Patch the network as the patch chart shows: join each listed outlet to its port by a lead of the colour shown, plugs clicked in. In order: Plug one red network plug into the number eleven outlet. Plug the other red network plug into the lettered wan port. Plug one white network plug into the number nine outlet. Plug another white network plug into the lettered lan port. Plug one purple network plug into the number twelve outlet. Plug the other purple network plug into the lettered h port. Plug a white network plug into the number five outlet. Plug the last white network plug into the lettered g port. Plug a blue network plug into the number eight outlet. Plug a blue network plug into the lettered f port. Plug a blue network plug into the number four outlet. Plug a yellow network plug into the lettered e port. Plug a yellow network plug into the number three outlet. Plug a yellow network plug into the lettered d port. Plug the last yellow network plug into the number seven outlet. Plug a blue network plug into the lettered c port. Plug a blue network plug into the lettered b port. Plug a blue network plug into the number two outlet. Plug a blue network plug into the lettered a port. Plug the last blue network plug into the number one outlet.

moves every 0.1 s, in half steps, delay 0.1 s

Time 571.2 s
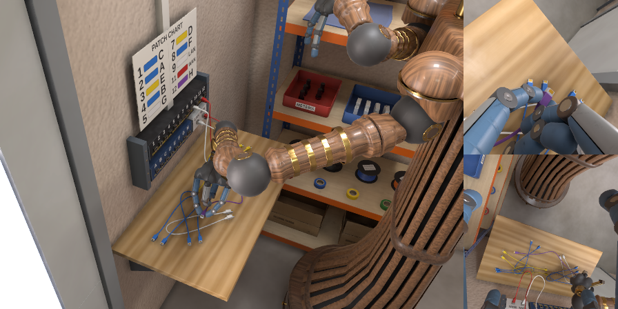C541 R595664586513597479429495430195t500390679i609500679m500609679r391500679e594621500 L491780493480583448472444422000t500479648i512502680m500525604r484502681e520678437

L554434565501528506500
L556434565501528506500
L556434567503530508500
L554434565505530510500
L552434564509530509500
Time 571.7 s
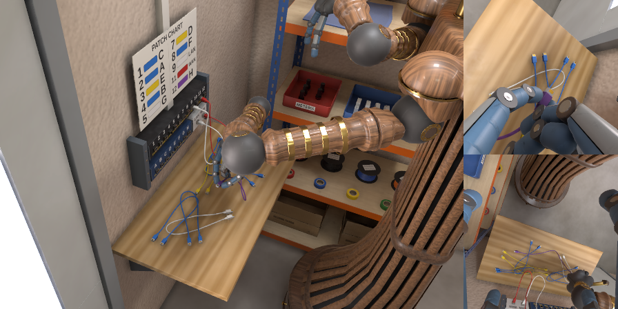C541 R595664586514597479429495430195t500390679i609500679m500609679r391500679e594621500 L504761511461582458455443431000t500479648i512502680m500524605r484502681e517668445

L547434560509532509500
L540434561511532509500
L531432559513532509500
L525430558515532509500
L519430557515532509500
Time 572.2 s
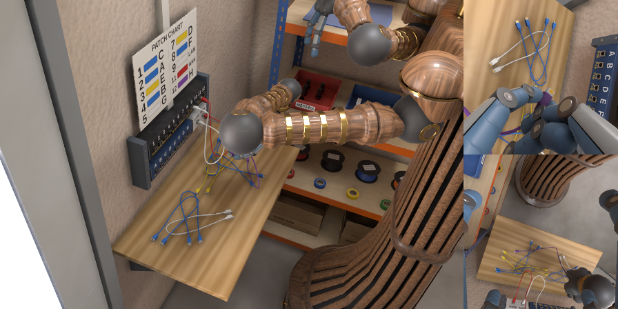C541 R595664586514597480429495430195t500390679i609500679m500609679r391500679e594621500 L515743529444581481440445442000t500479648i512502680m500525605r484502681e514658452

L517430557517532507500
L515430557517532507500
L515430557517532507500
L515430559518532504500
L515428559518532502500e509468469
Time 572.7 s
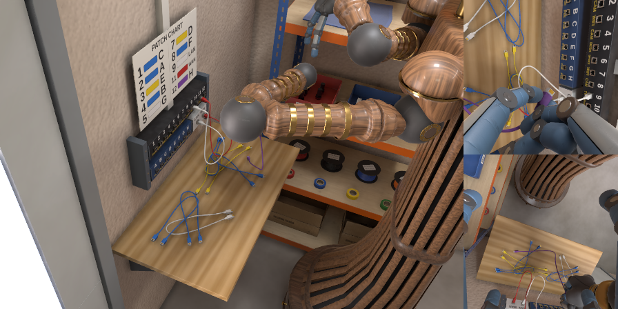C541 R595664586513597479429495430195t500390679i609500679m500609679r391500679e594621500 L520721548437576515427448456000t500479648i512503680m500524605r484502681e515647450

L515426559518532502500e509472463
L518426563518532500500e509478467
L518424565518532498500e509482469
L518424569516530499500e506484479
L520424568516530499500e507486487
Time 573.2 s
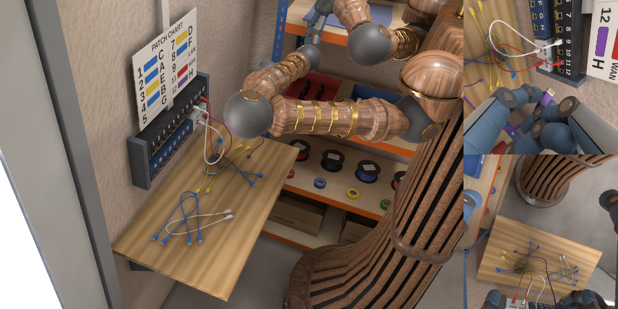C541 R595664586513597479429495430195t500390679i609500679m500609679r391500679e594621500 L524702564444572542417453470000t500479648i512503680m500525605r484502681e517638443

L522428568514526499500e502490498
L520438565510520497500e499490514
L519464557504514498500e494496525
L516492545500510500500e495500533
L511526531494504503500e493504539
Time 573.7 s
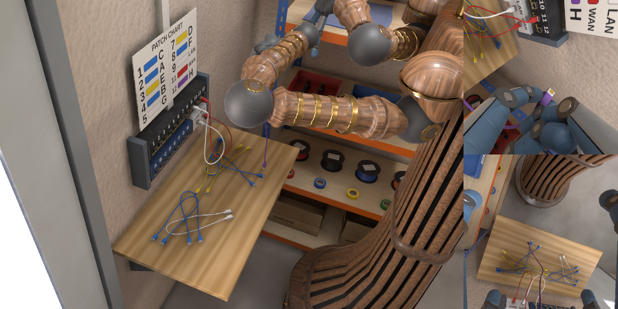C541 R595664586513597480429495430195t500390679i609500679m500609679r391500679e594621500 L529686583457568559411457485000t500479648i512503680m500524605r484502681e517634447

L506554520486500505500e492506549
L499572514479498508500e494502563
L491580513473498508500
L481582514469498509500
L474580518467496509500
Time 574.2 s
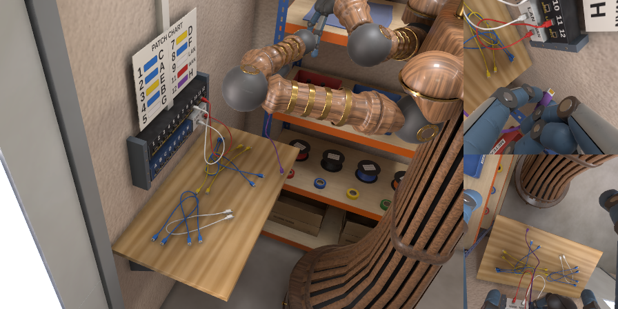C541 R595664586513597480429495430195t500390679i609500679m500609679r391500679e594621500 L528704588453575545414450494000t500479648i512503680m500524605r484502681e515634463

L464574523466496507500
L454566526468498507500e505504574
L446560527470498505500e506508568
L442554529474498504500e508516564
L440544529480500504500e506520550
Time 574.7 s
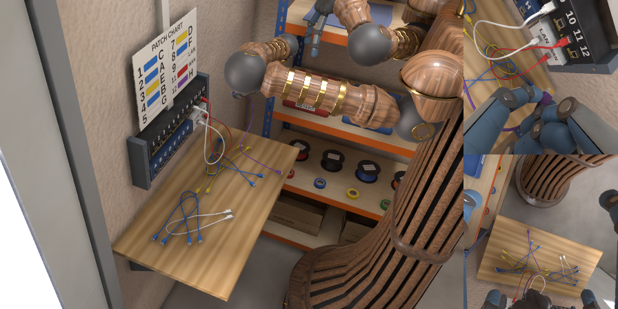C541 R595664586513597480429495430195t500390679i609500679m500609679r391500679e595621500 L514724593447583520417445508000t500479648i512503680m500524605r484502681e516636484

L440532529488500503500e505520538
L446524527494500501500
L452518522
L461508517
L469502513
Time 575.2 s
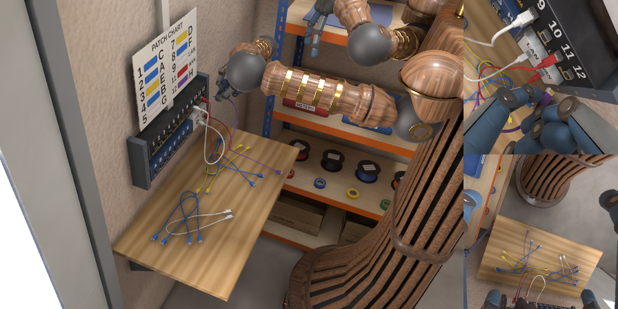C541 R595664586513597480429495430195t500390679i609500679m500609679r391500679e595621500 L498732600447584513417445513000t500479648i512503680m500524605r484503681e517641494

L479500510
L489500507
L496498504
hold
hold
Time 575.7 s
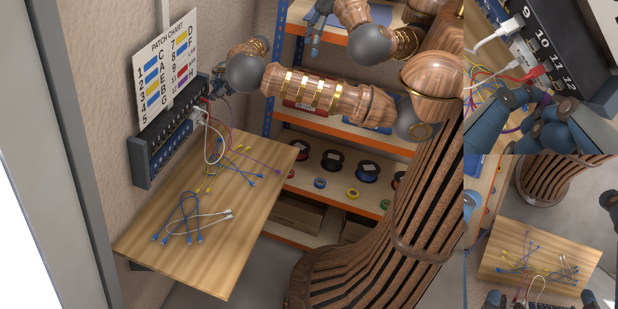C541 R595664586513597479429495430195t500390679i609500679m500609679r391500679e595621500 L493733602446583513417445513000t500479648i512503680m500524605r484503681e517642495

hold
L498498502500502498500
L494498505497502494500
L492498505497502494500
L494500505498502496500
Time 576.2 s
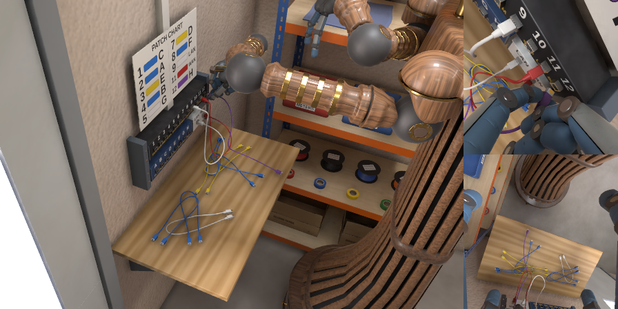C541 R595664586513597479429495430195t500390679i609500679m500609679r391500679e595621500 L492733603449585513416447514000t500479648i512503680m500524605r484503681e517642495

L498500502
L502498502
hold
hold
hold
L500500502
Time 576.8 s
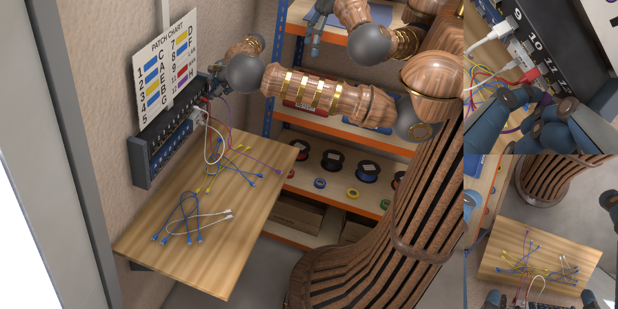C541 R595664586513597479429495430195t500390679i609500679m500609679r391500679e595621500 L492733603450586513416448515000t500479648i512503680m500524605r484503681e517643495

L498500502
hold
L502498502
L504498504
L505498506
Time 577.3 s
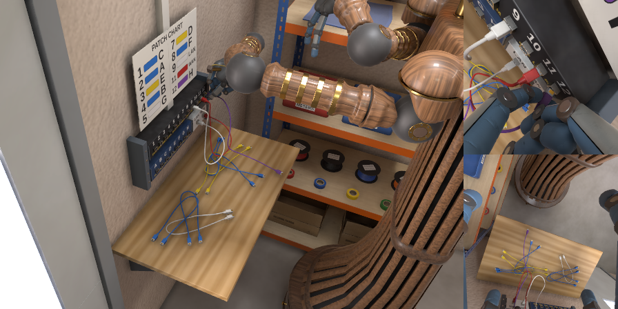C541 R595664586513597479429495430195t500390679i609500679m500609679r391500679e595621500 L491733604450586513416448515000t500479648i512502680m500524605r484503681e517643495

L505498506
L502498504500504498500
L500498502500508498500
L496498498500510500500
L494498497500512502500
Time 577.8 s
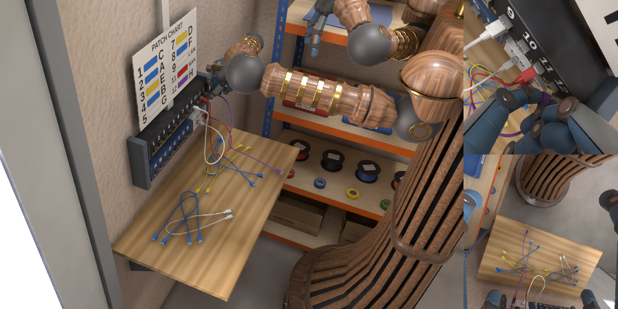C541 R595664586513597479429495430195t500390679i609500679m500609679r391500679e595621500 L491733604451586514416449518000t500479648i512501680m500524605r484504681e517643495

L492500497500514502500
L492500497500514500500
hold
L496498498
L496500498500502500500
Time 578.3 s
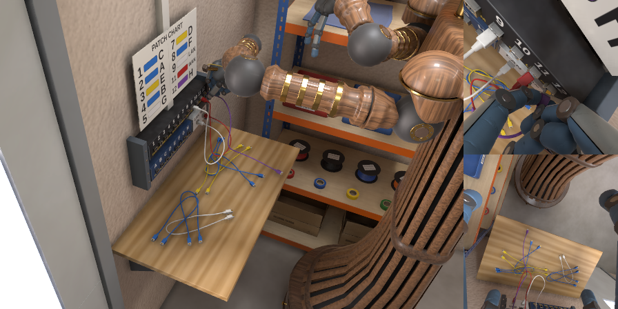C541 R595664586513597479429495430195t500390679i609500679m500609679r391500679e595621500 L490733604452586519418449527000t500479648i511499679m500524605r484502681e516643491

L496500500
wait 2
L498500500
L500500500
hold
L502500500
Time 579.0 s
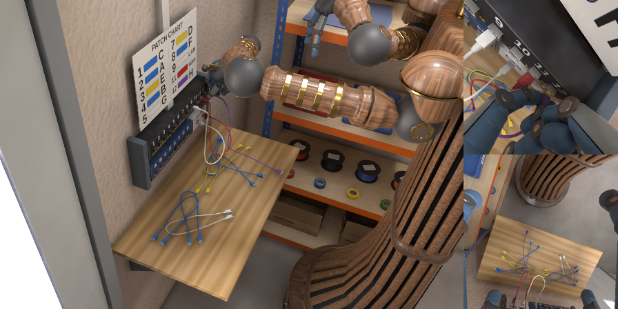C541 R595664586513597479429495430195t500390679i609500679m500609679r391500679e595621500 L490733604453586520418449527000t500479648i511499679m500525605r484501681e516643490

hold
L502500500
hold
hold
L500498500500502500500
L500498500500506498500
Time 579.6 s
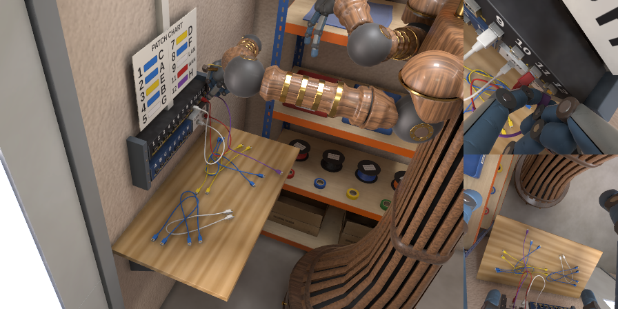C541 R595664586513597479429495430195t500390679i609500679m500609679r391500679e595621500 L490733604453586520419449527000t500479648i511500679m500524605r484502681e516643490

L500498500500510498500
L498498498498514498500
L498498498498512496500
L498498500500510498500
hold
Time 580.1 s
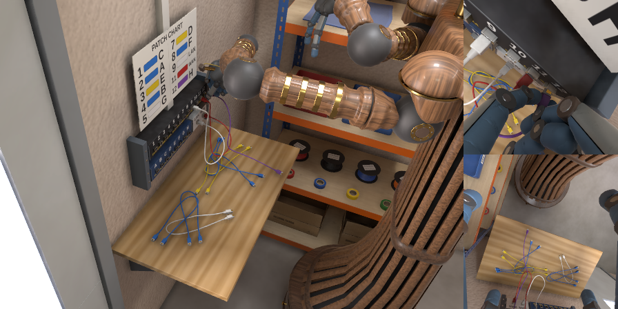C541 R595664586513597479429495430195t500390679i609500679m500609679r391500679e595621500 L490733603457587523420451535000t500479648i511499679m500525604r484503681e516642487

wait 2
L498500502
hold
L496500502
L494500501500502500500
L492500501
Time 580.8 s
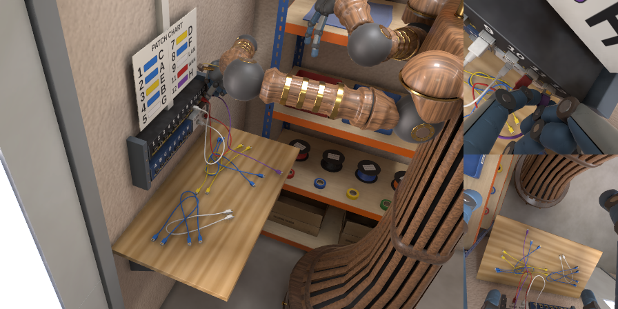C541 R595664586513597480429495430195t500390679i609500679m500609679r391500679e595621500 L490733603458587524421451537000t500479648i511498679m500524605r483502681e516642486

L492500501
L492500501500500500500
L492500501t500495495
hold
Lt500494491
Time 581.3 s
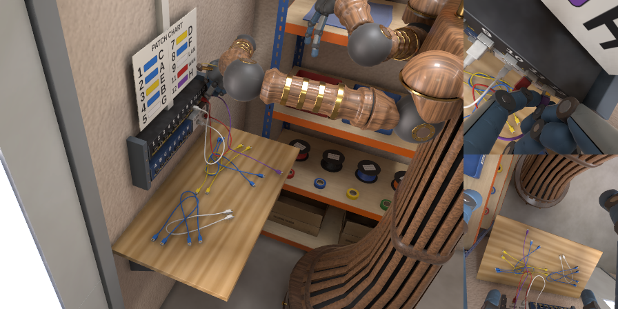C541 R595664586513597479429495430195t500390679i609500679m500609679r391500679e595621500 L489732603459588525421452539000t500479649i510497679m500524605r482501682e515643486

Lt500495492i490506495
Lt500495492m500501506r514502493
hold
L494500501496500502500
L494500503492500505500
L494500505490500505500
L494500505487500507500
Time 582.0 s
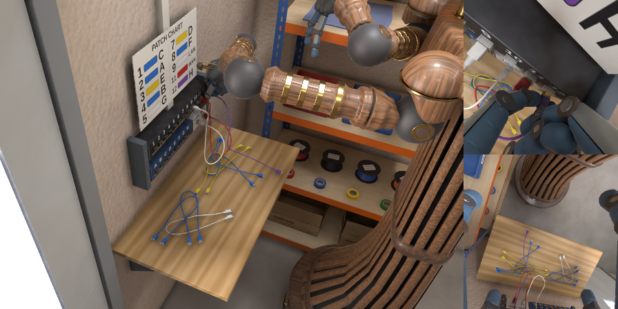C541 R595664586513597480429495430195t500390679i609500679m500609679r391500679e594621500 L489733603457588522422452541000t500479646i510497679m500525604r482501682e516642488

L494500503489500507500
L494498503492498505500
L494498503494498503500
hold
hold
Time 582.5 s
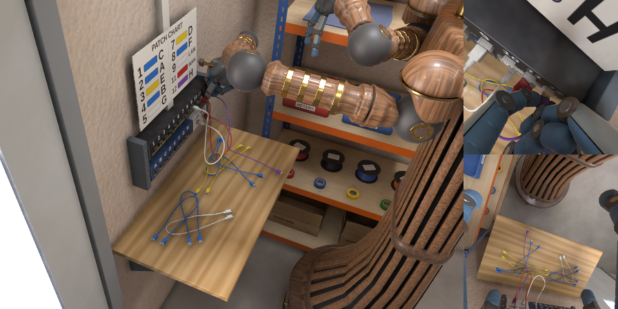C541 R595664586513597480429495430195t500390679i609500679m500609679r391500679e594622500 L489733604455588515423453544000t500479646i510496679m500524605r482501682e517640493

hold
L494498501
L492498501
L490498501
L490498501
L488498503
hold
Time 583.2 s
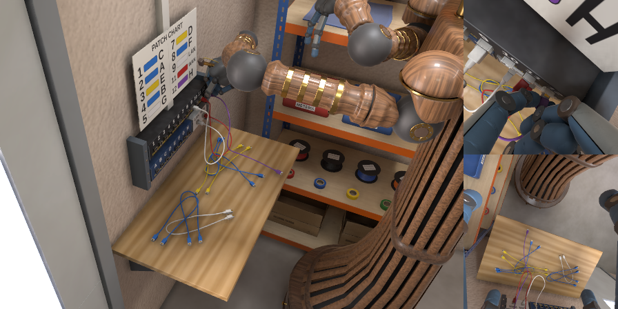C541 R595664586513597479429495430195t500390679i609500679m500609679r391500679e594621500 L488732604455588515424453545000t500479647i510495679m500525604r482500682e517640494

hold
hold
L490498501
L490498501498498504500
L490498501496498504500
L488498501494500505500
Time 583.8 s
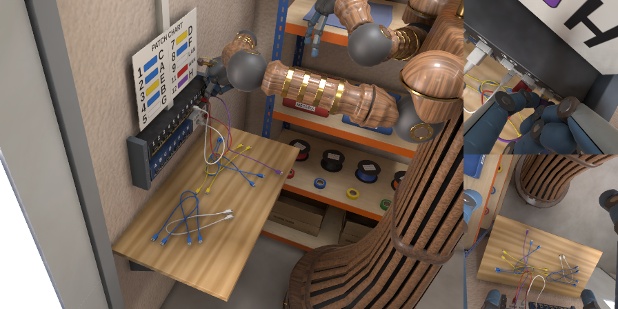C541 R595664586513597480429495430195t500390679i609500679m500609679r391500679e594621500 L488732604454588514424453545000t500479646i510494679m500524605r482500682e518640494

hold
hold
L492498499
hold
hold
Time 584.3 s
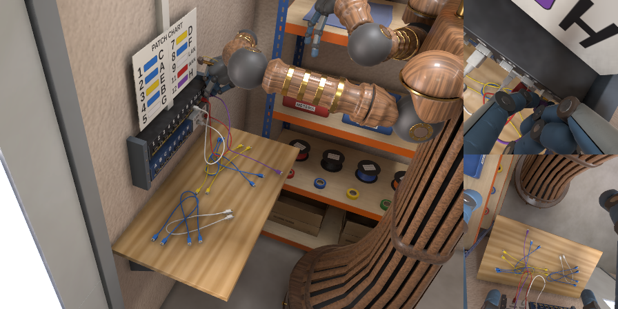C541 R595664586513597479429495430195t500390679i609500679m500609679r391500679e594621500 L487732604454588512424454546000t500479646i509494679m500524605r482500682e518640496

L494498501
L496498500
L500500500
L504500500e503494508
L504498500e503494508
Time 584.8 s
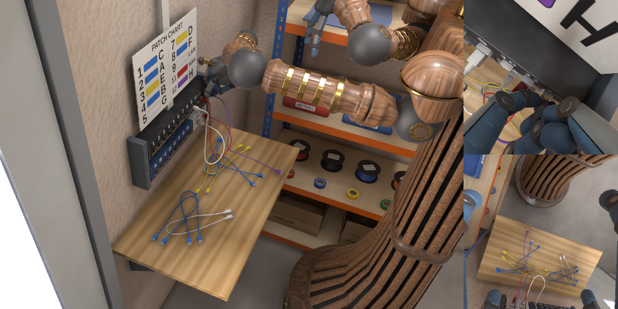C541 R595664586513597479429495430195t500390679i609500679m500609679r391500679e594621500 L488733604453588512424453546000t500479646i510496679m500524605r482501682e518640496

L504498502e500504504
Le500504504
hold
hold
hold
L500496502498500500500
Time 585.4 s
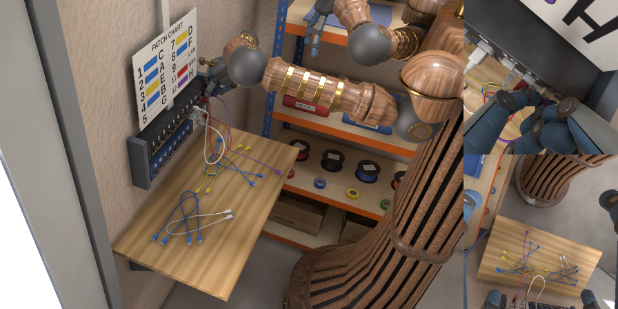C541 R595664586513597479429495430195t500390679i609500679m500609679r391500679e595621500 L488733604453587512425453546000t500479646i510498679m500524605r483503682e518639496

L502496504496500502500
L502496504492498505500
L502494504490498505500
L502494504492500505500
L502494504494500505500
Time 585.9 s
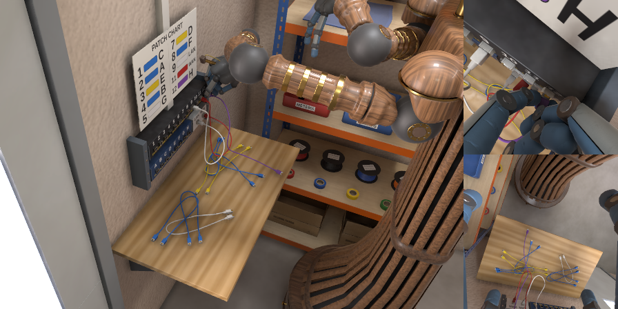C541 R595664586513597480429495430195t500390679i609500679m500609679r391500679e595621500 L488733604451587507425454548000t500479646i510498679m500524604r483503682e519638500

L500494502
hold
hold
hold
Lt500495492i508500501r492495500
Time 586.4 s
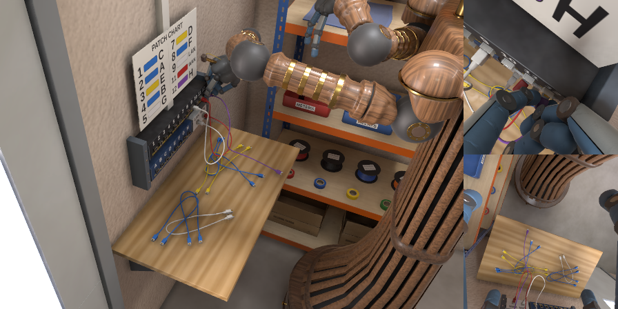C541 R595664586513597479429495430195t500390679i609500679m500609679r391500679e595621500 L488732604450587505426454549000t500479646i511498680m500524605r483503681e520638502

Lr492492500
Lt500495493i508500501r492490500
Li508501500r496497499
Lt500495495r502503498
Lt500495495i506502500r504505498
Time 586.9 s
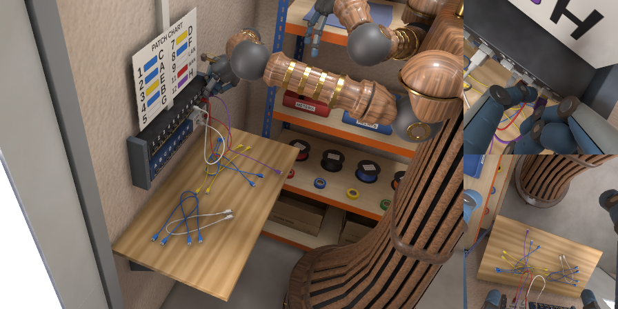C541 R595664586513597479429495430195t500390679i609500679m500609679r391500679e595621500 L488732604450586505426454549000t500479645i518498680m500525604r476494681e520637502

Lt500495496i505502501r504504499
Lt500495496i504502502
Lt500495496i502501503
Lt500495496i497499501
Lt500495495i494498500
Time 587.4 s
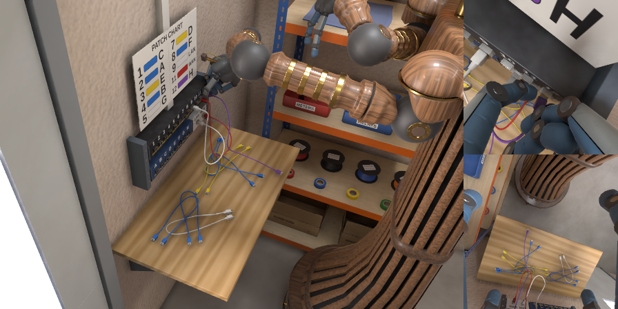C541 R595664586513597479429495430195t500390679i609500679m500609679r391500679e595621500 L488732604450586505426454549000t500479649i520500679m500524605r480500679e520637502

Lt500495492i495497500
Lt500495492i498498500
Lt500495492i502501500
Lt500495493i504502500
L506498499
Lt500495494i503501500
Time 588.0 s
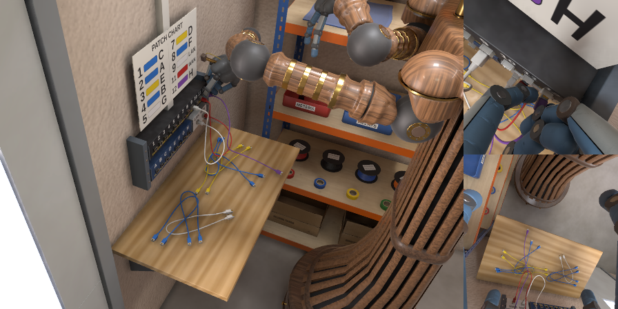C541 R595664586513597479429495430195t500390679i609500679m500609679r391500679e595621500 L488732604450586505426454549000t500479647i517498679m500524604r480500679e520637502

Lt500495495i502501500
Li503501500
Lt500495496i504502500
L504498502t500495495
L506498501t500495492i504501501
L512498501504500502500t500495492i503500501
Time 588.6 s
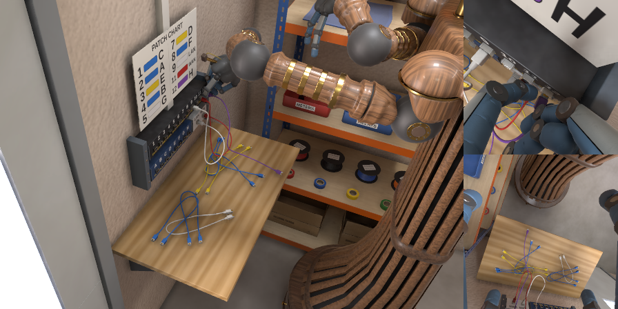C541 R595664586513597479429495430195t500390679i609500679m500609679r391500679e595621500 L488732604450586505426454549000t500479649i520501678m500524605r480500679e520637502

L518498498508498503500t500495492i501498502
L520500494510496505500t500495493i498498500
L517502492515494507500
L516504495515494507500t500495494i497500499
L512506497510496505500t500495495
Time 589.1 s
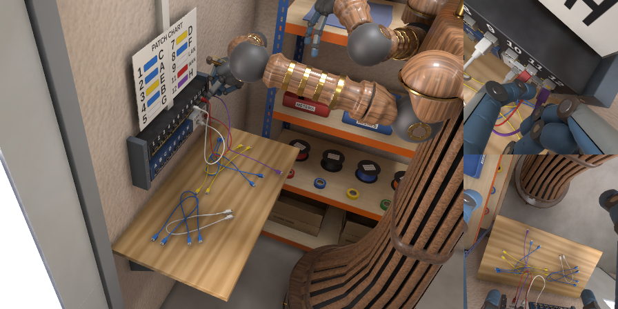C541 R595664586513597479429495430195t500390679i609500679m500609679r391500679e595621500 L492732603446584511426447543000t500479646i521499680m500524604r480500679e519637499

L506504499506498503500
L504500500504498502500t500495496
Lt500495496
Lt500495495
Lt500495492
